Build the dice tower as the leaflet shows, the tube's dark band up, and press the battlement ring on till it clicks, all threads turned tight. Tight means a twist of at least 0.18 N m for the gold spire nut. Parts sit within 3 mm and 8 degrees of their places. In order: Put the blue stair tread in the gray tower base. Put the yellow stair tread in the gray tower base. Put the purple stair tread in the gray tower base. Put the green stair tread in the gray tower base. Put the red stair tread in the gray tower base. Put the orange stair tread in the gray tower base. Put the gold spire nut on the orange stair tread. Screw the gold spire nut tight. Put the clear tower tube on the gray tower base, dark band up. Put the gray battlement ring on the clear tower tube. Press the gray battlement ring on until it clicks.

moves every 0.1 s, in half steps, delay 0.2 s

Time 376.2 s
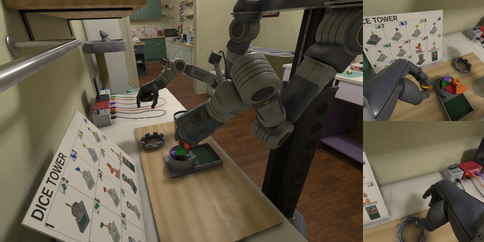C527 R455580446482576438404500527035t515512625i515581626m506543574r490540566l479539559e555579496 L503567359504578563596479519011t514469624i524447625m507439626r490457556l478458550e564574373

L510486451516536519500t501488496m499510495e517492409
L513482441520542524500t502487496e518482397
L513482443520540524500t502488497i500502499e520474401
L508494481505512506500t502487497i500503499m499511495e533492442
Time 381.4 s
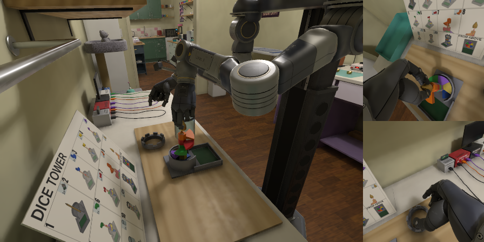C527 R471578444474568432411510544035t515512625i515581626m506543574r490540566l479539559e575583476 L495577395502599517522483596012t514469625i523446625m507439626r490457556l478458550e535530345

R593522445474534496500
R583522437476534498500
R572520428476534500500
R559520414480528500500
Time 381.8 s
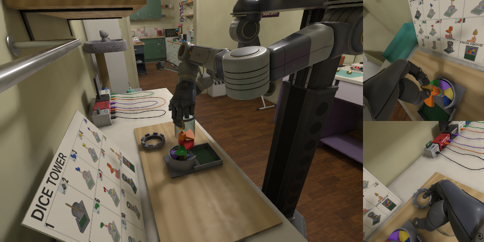C527 R492582435458556429425523562035t515512625i515581626m506543574r490540566l479539559e603573482 L494576396498600506522494597012t515469625i523446625m507439626r490457556l478458550e532524349

R548520408484522503500
R529518410490512503500e484510469
R512516423e462528479
R488516453
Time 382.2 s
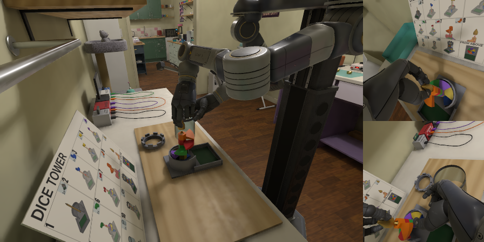C527 R505586417442545432440533573035t515512625i515581626m506543574r490540566l479539559e614566476 L494576395498600506522494597012t515469624i523445625m507439626r490457556l478458550e532524349

R472516480
R475512492
R484510497
R494508500
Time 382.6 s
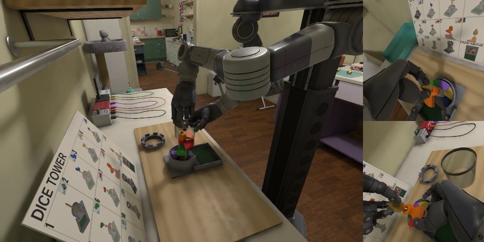C527 R503590405441544432441534573035t515512625i515581626m506543574r490540566l479539559e606572471 L494577395498600507522494597012t515469624i523445625m507439626r490457556l478458550e532524349

R500506500
R500504500
R500504500
hold
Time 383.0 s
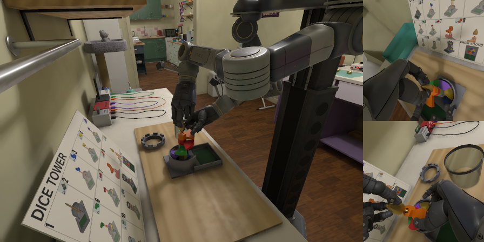C527 R501592404441544432441534573035t515512625i515581626m506543574r490540566l479539559e604573471 L494576395498600507522494597012t515469624i523445625m507439626r490457556l478458550e532524349

hold
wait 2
Lt500491497i500501500
R502500502
hold
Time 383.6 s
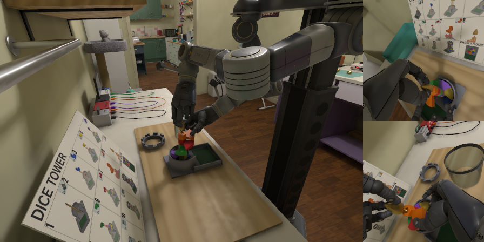C527 R500592404441544432441534573035t515512625i515581626m506543574r490540566l479539559e604573471 L494576395498600507522494597012t515469624i523445625m507439626r490457556l478458550e532524349

R502498502
Rt499500500
hold
R502502502
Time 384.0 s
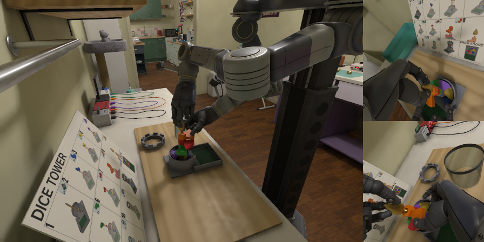C527 R500592405441544432441534573035t516512625i515581626m506543574r490540566l479539559e604573471 L494576395498600507522494597012t515470624i524446625m507439626r490457556l478458550e532524349

R502506502
R502510500
R502514500t498501499
R500514500t496502499
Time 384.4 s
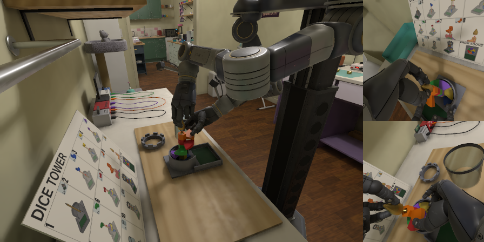C527 R500593405441543432441534573036t517511625i515581626m506543574r490540566l479539559e604573471 L494576395498600507522494597012t515470624i524446625m507439626r490457556l478458550e532524349

hold
Rt493505500
Rt492506500
Rt491506500
Rt490507500
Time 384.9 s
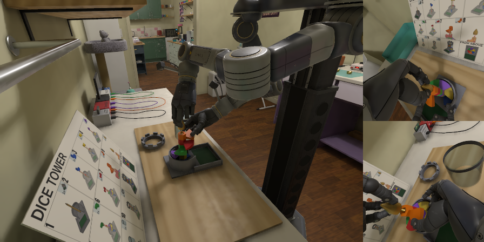C527 R500594405441543431441535573038t519509624i515581626m506543574r490540566l479539559e604573471 L494576395498600507522494597012t515470624i524446625m507439626r490457556l478458550e532524349

R502510502t489508500 L502504500500496500500
R502512502 L504508500500494500500e498494502
R502514500t488509499 L504510500500494502500e498488498
L500508500500494502500e498490500
Rt486510498 L500508500500494500500e498490500
R500514502t486511498 L500508500e496488504
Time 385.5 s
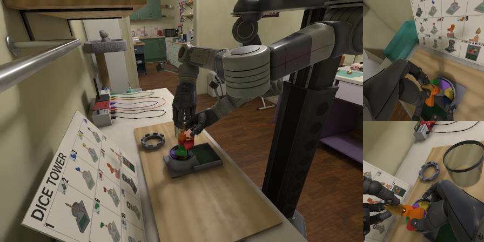C527 R500594405441542431441535572038t519509625i515581626m506543574r490540566l479539559e604573471 L494578395497600506519494598012t515470624i524446625m507439626r490457556l478458550e532523349

R500514502t485511498 L500506500500498500500e496486504
Rt484512498 L502504500e498490500
L502504500e498488500
Rt483513498 Le498488500
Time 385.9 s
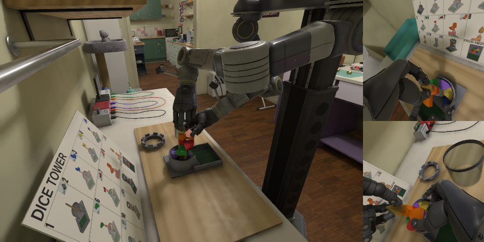C527 R500594405441542431441535572038t519509624i515581626m506543574r490540566l479539559e604573471 L494580395497600506516494599012t515470624i524446625m507439626r490457556l478458550e531521349

Rt482514498 Lt499491498m499510496
Rt482515497
hold
Rt481516497 L502500500t500490498i500502500m499511495
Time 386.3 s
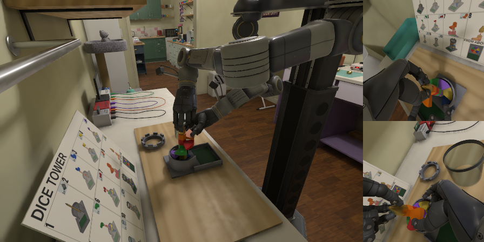C527 R500594405441542431440536572038t518510624i515581626m506543574r490540566l479539559e604573471 L494581395496600507516494599012t515469624i524445625m507439626r490457556l478458550e531519349

L502500500500502500500t500487497i499503499m499512494
R502514502 L502500502500510500500m499513493e498478496
Rt481516496 L500500502500522498500t500487496m499512494e499466492
Rt481516496 L500500502500536498500t499489497i500502499m499511495
R500514504 L500500502500548500500t499491498i500501500m499509496e508476477
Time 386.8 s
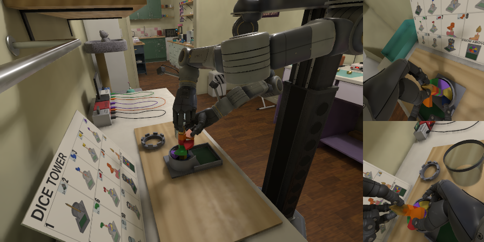C527 R500594404441542431440536572036t517511625i515581626m506543574r490540566l479539559e604573471 L494581395497600507521494598011t515469625i524446625m506439626r490457556l478458550e531517349

L500500504500566500500m500510495
L502500504500582500500
L502500504500588500500t499490497i500502499m500511494
Rt483515496 L502500504500588500500t499489497i499503499m499512494
